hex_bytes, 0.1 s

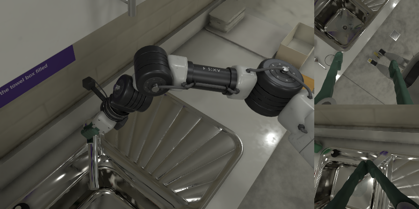R -164 711 498, -54 83 14, 36 8 93, 0. L 32 523 -24, 11 92 37, 98 -5 -17, 124. Camera 924, 4 76 65, 100 -5 0

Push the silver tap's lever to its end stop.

7E78086F67FD7F9800AD6800800800800800800000
